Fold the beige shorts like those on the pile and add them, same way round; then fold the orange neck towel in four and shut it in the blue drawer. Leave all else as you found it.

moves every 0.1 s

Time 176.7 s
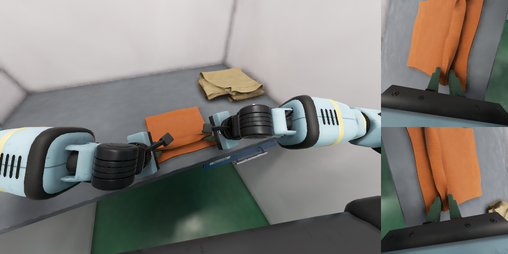C548 R514596327456578545472441576022e614551289 L471597311510577563527559424022e389544272 E492548

R502494496494500497500 L501494495494500498500
R502494494493500497500 L502493495493500497500
R502493494493500497500 L502493494492500497500
R502495496495500498500 L502495495
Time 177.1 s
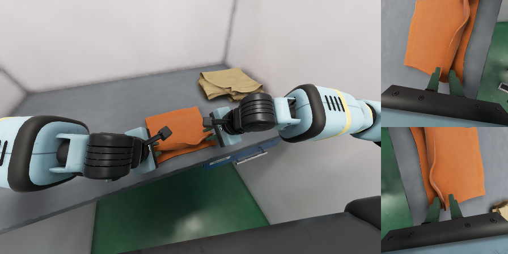C548 R515593324459584537470450581022e613547290 L472594308513582555529550418022e388541271 E492548

R501498498
hold
hold
R500493498495500499533 L501493498495500498533
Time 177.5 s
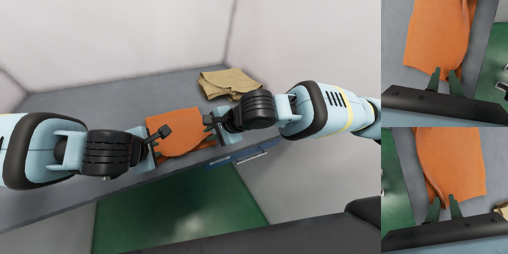C548 R515593324460585535470452582022e613547290 L472594308513583554530549418022e388541271 E492548

R501485496491500497500 L502486496490500496500
R501480496489500496500e492482506 L501480496489500495500
R501479497489500496500 L501479497489500496500
R500479500490500496500 L500479500490500497500
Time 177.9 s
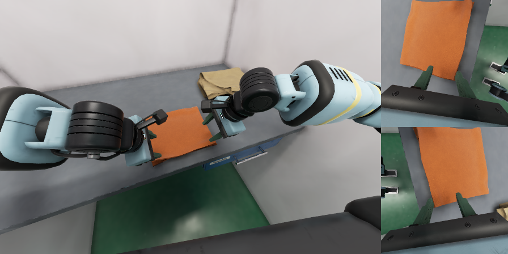C548 R516585322464591522468466588055e610541293 L472586306518589541532534412055e386536270 E492548

R499480502491500497500 L500480502491500497500e500487498
R499484504492500497500 L499484503492500497500
R499488504493500497500 L498487504493500497500
R499494502 L499494503
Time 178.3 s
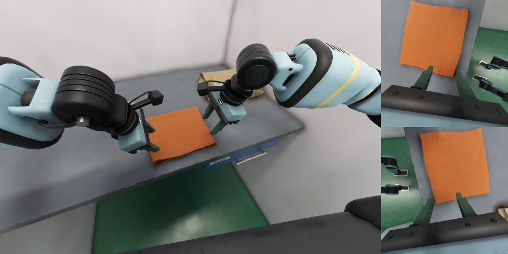C548 R515579323468594511467478592055e605537295 L472579307522593530533522408055e386533269 E492548

R499497501
hold
hold
hold
hold
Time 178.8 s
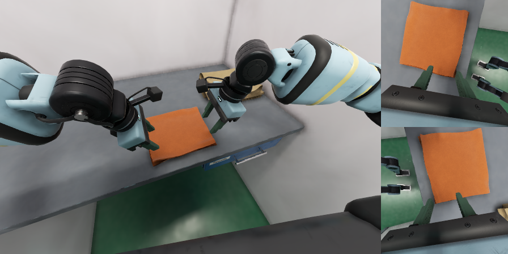C548 R515578323469594510466479592055e605537296 L472579308523593529533521408055e386533269 E492548

R501500500501493499495 L493498509499493499495
R502500500503486498500 L486497518498485499500
R502501500504484498500 L483497523498482499500
R502501500504484498500 L484497523499483499500
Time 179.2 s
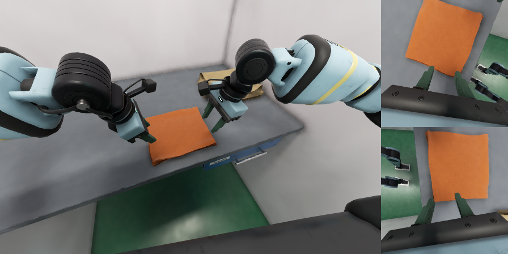C548 R515578323469595509452477584050e605537296 L467578314519593531549518415050e385533269 E492548

R502500500504484498500 L485497522499483499500
R501500500504484498500 L486497522499483499500
R501501500504484497500 L487497522498483499500
R501501500504484497500 L487497522498483499500e504494504
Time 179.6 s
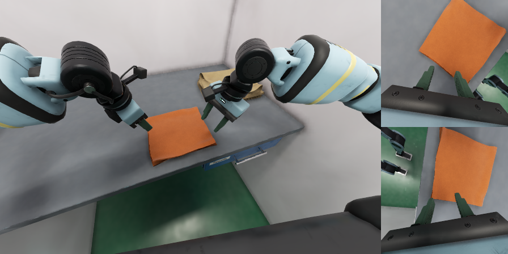C548 R516578323471595507432474569050e604538296 L461577324512594532569515430050e386533270 E492548

R500501501503484498500e498496501 L488498521499483499500
R499500501503484498500 L489497521499483499500
R499499501504484498500 L489498521499483499500
R498501500504484498500 L491499521499483499500
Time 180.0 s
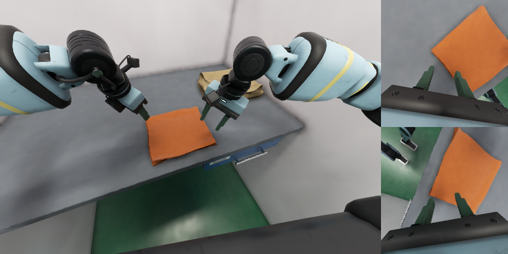C548 R516578324472596505417473549050e603536296 L456575333506595532585512449050e389530271 E492548

R497501500504484498500 L492499519499483499500
R497500500504484497500 L494499518499483499500
R496500501504484497500 L495499518498483499500
R496500501504484498500 L496499517498483499500
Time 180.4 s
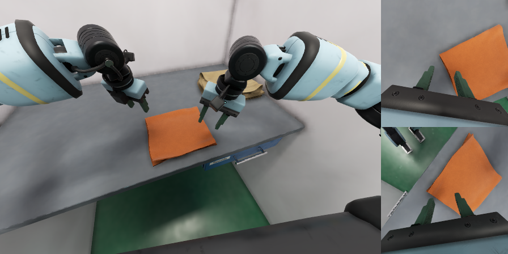C548 R515578324475597505407474526050e601536298 L453575341499595530596510472050e394530275 E492548

R495501501504484498500 L498500516499483499500
R494501501504484498500 L500500514499483499500
R493501500504484498500 L501501514499483499500
R493500500504484497500 L502501513499483499500
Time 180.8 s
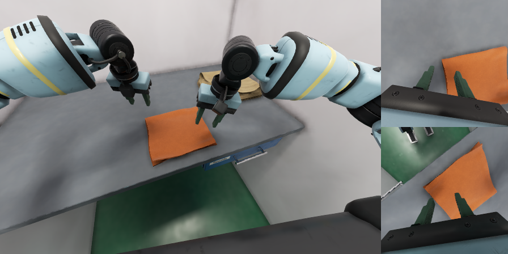C548 R512578324476597505403476501050e598537299 L453575347494596527600508497050e401530279 E492548

R493500501504484497500 L503502511499483499500
R492500501504484498500 L505502510499483499500
R492501501504484498500 L506502509498483499500
R492501501504484498500e491496503 L507502508498483499500
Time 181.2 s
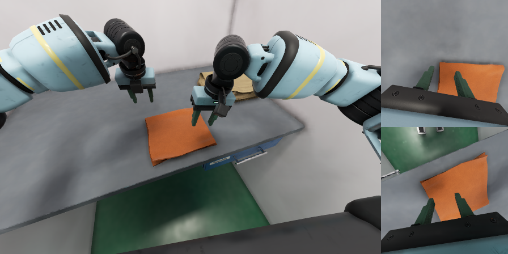C548 R509578324479598505405481477050e593537301 L455576352489597522597506522050e409530282 E492548

R491500501504484497500 L508503507499483499500
R491500501504484498500 L509503506499483499500
R490501500504483498500 L511503505499483499500
R491500501504484498500 L512503505499483499500
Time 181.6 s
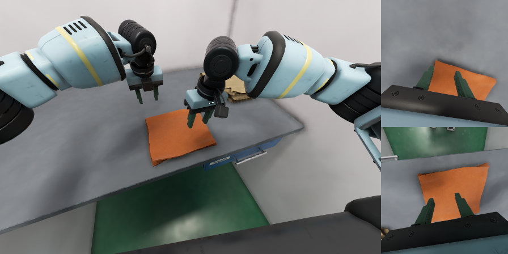C548 R505579325481598506413486453050e589536302 L459577355486598517589505546050e418531286 E492548

R490499501504484497500 L512503504498483499500
R490500501504484497500 L512503503498483499500
R491501501504484498500 L513503502499483499500
R492500501503485498500 L513503501499484499500
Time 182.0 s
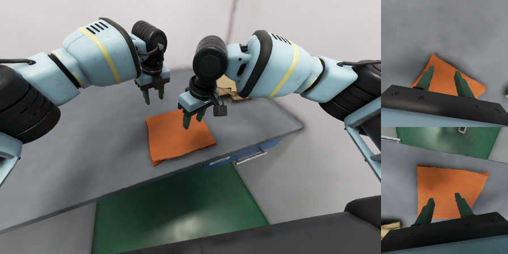C548 R501579325483598508426493433050e584536304 L464579356484598510574505567050e428532288 E492548

R495500500502491499500 L508502500499491499500
L503501500500497500500
R500500500
L500499500500500500500
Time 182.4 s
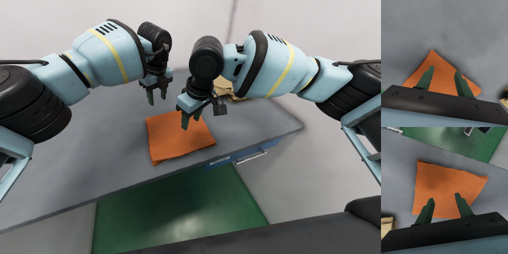C548 R499579325484598508432495427050e583536304 L466580356483598508568506573050e432532288 E492548

hold
L500500500
B500503495
B501509486
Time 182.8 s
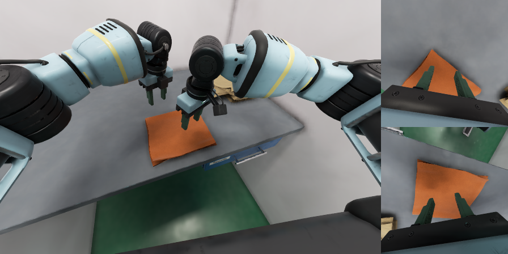C548 R499579325483598508432494427050e582536304 L466579356484598508568506573050e431532288 E492548

B503515476
B505521467
B506526458
B506530452
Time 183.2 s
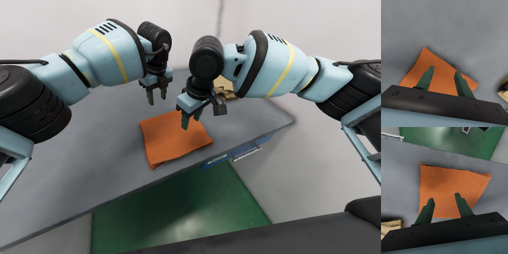C548 R499579325483598508432494427050e583536304 L466579356484598508568506573050e432532288 E492548

B507532448
B507534444
B508535443
B508535444
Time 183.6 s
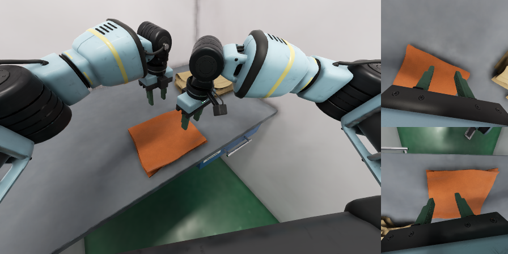C548 R499579325483598508432494427050e583536304 L466579356484598508568506573050e432532288 E492548

B507533447
B506530451
B506526457
B505522464
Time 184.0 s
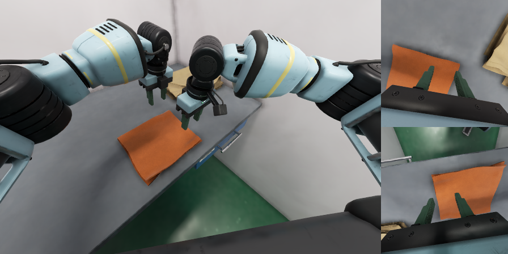C548 R499579325483598508432495427050e583536304 L466579356484598508568506573050e432532288 E492548

B503517472
B502511482
B501505492
hold
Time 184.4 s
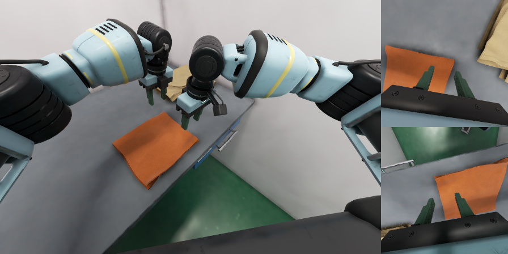C548 R499579325484598508432495427050e583536304 L466579356484598508568506573050e432532288 E492548

hold
hold
hold
R500506500 L501506500
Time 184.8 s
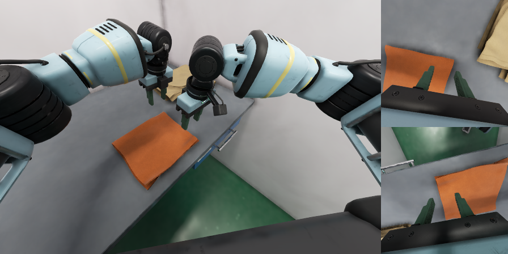C548 R499579325483598508432494427050e583536304 L466579356484598508568506573050e432532288 E492548

R501513499499500501500 L502513500499500501500
R501519499 L502520500
R501522499499500501500 L503522501499500501500
R501525498498500501500 L503524501499500501500
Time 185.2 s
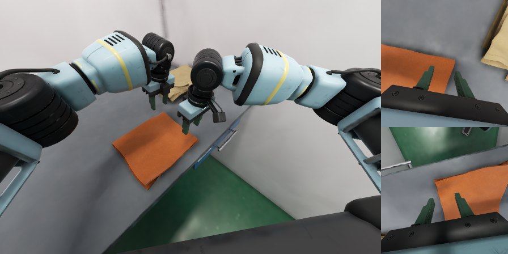C548 R500586325482598507432493427050e584540304 L467587356482598506568507573050e433536289 E492548

R501526498498500502500 L503526501498501502500
R501525499 L503525500
R501523499499500501500 L504523500499500501500
R501519498498500501500e502508499 L502519501499500501500
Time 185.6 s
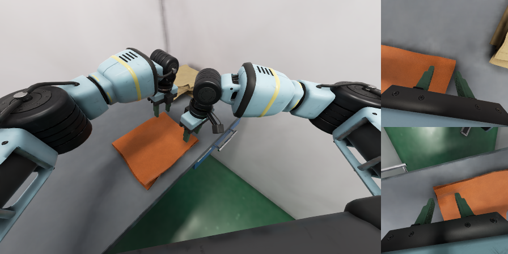C548 R500597324481598504432490427050e585547303 L468597356480598504568510573050e437541289 E492548

R501515499 L502517500
R501509500500500501500 L501509500
hold
hold
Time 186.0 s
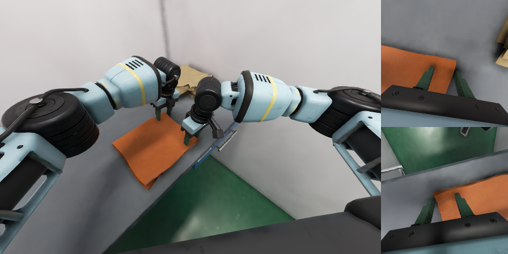C548 R500602324479598504432488427050e586549303 L469602356480598504568511572050e439544289 E492548

L500500500
R500500500
R500501500 L500502500
R499503500 L499503500
R499504500 L499503500
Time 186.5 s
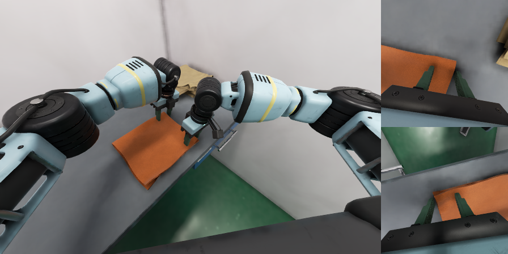C548 R500602324479598504432488427050e586549303 L469602356480598504568511572050e439544289 E492548

R499504500 L499503500
L499504500
R499504500 L499504501
L499504501
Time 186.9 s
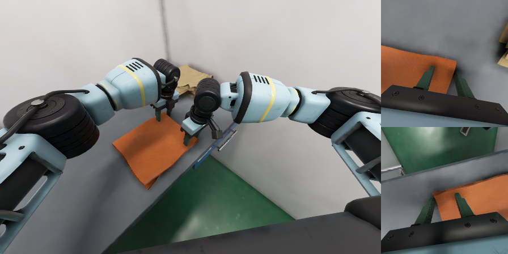C548 R500602325479598504432489427050e586549304 L469603357480598504568511572049e438544289 E492548

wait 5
R500503500
hold
hold
R498504498497500502490 L497504499498500502491
R496504497496500503500 L496504497497500503500
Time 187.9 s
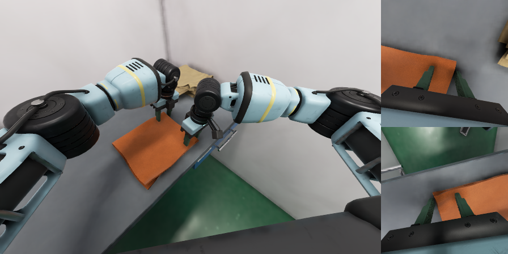C548 R500602325479598503432487428045e586549303 L469603356480598503568512572050e439544289 E492548

hold
L497504498
hold
R497504497
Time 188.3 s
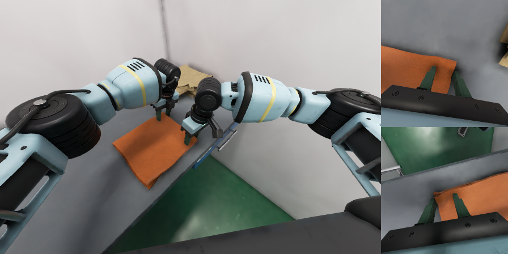C548 R500602324478597502432486428040e586550303 L468603356479598502568513572041e439544289 E492548

hold
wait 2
R495504495497500503490 L495504496497500503490
R494504494496500504500 L494504495496500504500
R494505494496500503500 L495504496497500503497
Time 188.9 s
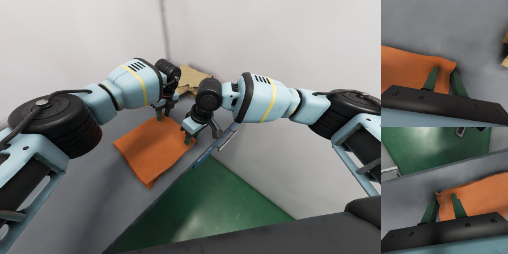C548 R499602323475597500433483428031e586550303 L467603355477597501568516572032e440544289 E492548

R497505497498500501497
R497505497
hold
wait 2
R499500500500500500500 L499500500500500500500
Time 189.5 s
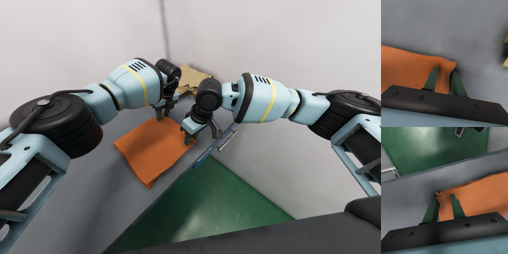C548 R499602323475597499433482428028e586551303 L467603355476597500568517572030e441544289 E492548

hold
R499501500500500500503
R500501500 L500501500
hold
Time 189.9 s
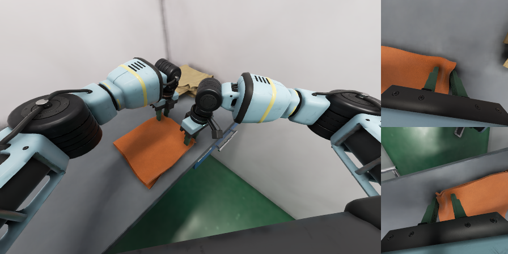C548 R499602323475597499433482428031e586550303 L467603355476597500568517572030e440544289 E492548

R500501500500500500497
R500501500500500500490 L501501500500500500490
R499502499499500501500 L500502499499500501500
R498504498497500503497 L498504497497500502500
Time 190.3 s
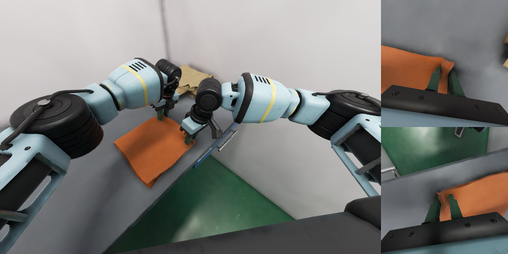C548 R499602323475597499433481428021e587551303 L467603355475597500567517572020e441544289 E492548

R498504498497500502490 L497504498497500502500
hold
R500504499500500500507
hold
